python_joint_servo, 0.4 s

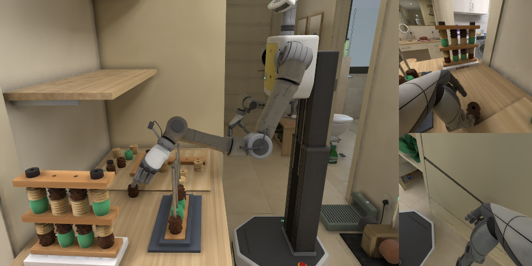R joints -34 17 -26 140 -3 -89 20, 222 -246 842, -38 0 -93, 93 2 -38, 104, tips 9 -10 133, 25 112 135, 7 113 135, -11 113 131. L joints 19 17 7 86 -16 -72 92, 686 509 946, 54 -10 -84, -13 -99 3, 29, tips 13 -19 134, 16 -82 135, 7 -47 80, -11 -43 71. Torso joints 857. Base. Camera 446 1361 1400, 2 -95 -31, -100 -2 -1
right.servo_j([-0.590, 0.294, -0.448, 2.442, -0.055, -1.545, 0.348])
right.gripper.move(0.104)
right.move_thumb(0.009, -0.010, 0.133)
right.move_index(0.025, 0.112, 0.135)
right.move_middle(0.007, 0.113, 0.135)
right.move_ring(-0.011, 0.113, 0.131)
left.servo_j([0.340, 0.299, 0.125, 1.503, -0.279, -1.257, 1.606])
left.gripper.move(0.029)
left.move_thumb(0.013, -0.019, 0.134)
left.move_index(0.016, -0.082, 0.135)
left.move_middle(0.007, -0.047, 0.080)
left.move_ring(-0.011, -0.043, 0.071)
torso.move(0.857)
base.move(0.000, 0.000, 0.000)

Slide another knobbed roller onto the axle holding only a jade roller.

left.servo_j([0.367, 0.287, 0.113, 1.386, -0.308, -1.172, 1.650])
left.move_thumb(0.014, -0.019, 0.134)
left.move_ring(-0.011, -0.043, 0.072)
